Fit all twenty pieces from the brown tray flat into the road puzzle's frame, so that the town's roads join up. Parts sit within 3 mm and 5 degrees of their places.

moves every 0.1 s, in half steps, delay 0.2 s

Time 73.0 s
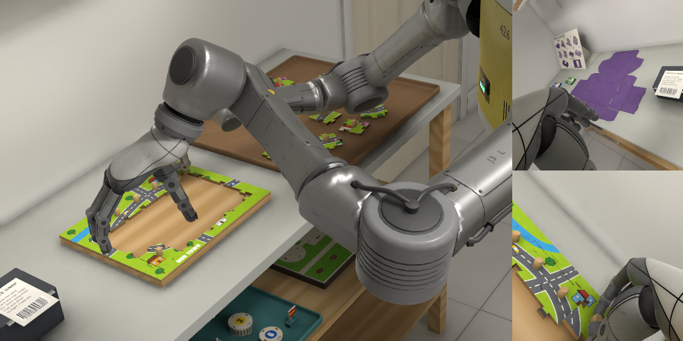C531 R432734639498600501406498535000t518539623i519564624m507547573r489545565e537706663 L446666489500600500594500535104t509510633i525388635m506387635r489387631e527641433

Rt499504499
Rt499504499
Rt499504499
Rt499504498
Rt499504498
R503498501t499503499
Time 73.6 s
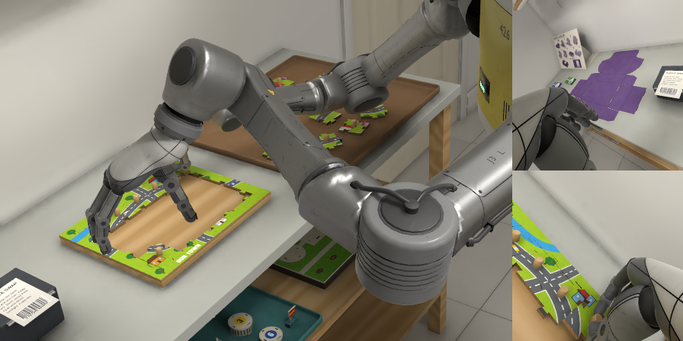C531 R432734639498600500406498535000t518539623i519564624m507547573r489545565e537706663 L446666489501600500594499535104t509510633i525388635m506387635r489387631e527641433

Rt499503499
Rt499503499
Rt499504499
Rt499504499
R502498499500496500500t499504499
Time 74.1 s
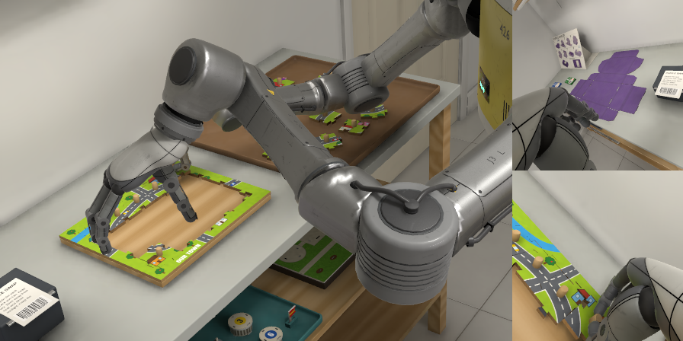C531 R432734639498600500406498535000t518539623i519564624m507547573r489545565e537706663 L446666489501600500594499535104t509510633i525388635m506387635r489387631e527641433

R503500498502488499500t499504499
R503500498502488499500t499504499
Rt499504499
R503500501499498498500t499504498
Rt499504498
